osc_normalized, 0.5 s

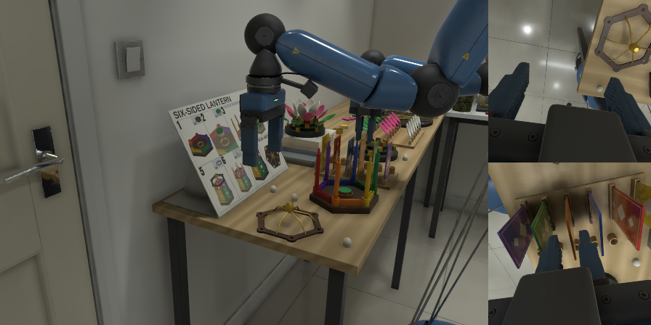R 415 -119 142, 0 0 -100, 100 -1 0, 24. L 482 417 235, 0 0 -100, 0 -100 0, 94. Base. Camera 126 1092 489, 48 -81 -34, -86 -51 0

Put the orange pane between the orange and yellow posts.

[-0.002, -0.001, -0.306, 0.000, 0.000, 0.000, 0.49, 0.000, 0.000, 0.000, 0.000, 0.000, 0.000, -1.00, 0.000, 0.000, 0.000]
